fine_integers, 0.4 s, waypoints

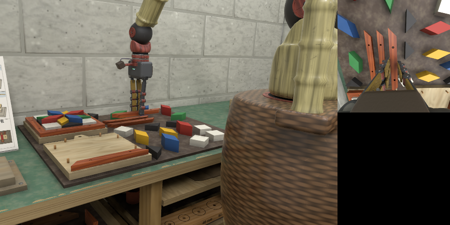R 646 -36 942, 0 0 -100, -99 16 0, 21. Base. Camera -138 673 1186, 65 -73 -23, -74 -67 5
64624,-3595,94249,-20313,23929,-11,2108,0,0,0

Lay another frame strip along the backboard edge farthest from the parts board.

62593,3329,96637,-23501,20846,123,1222,7,3,0
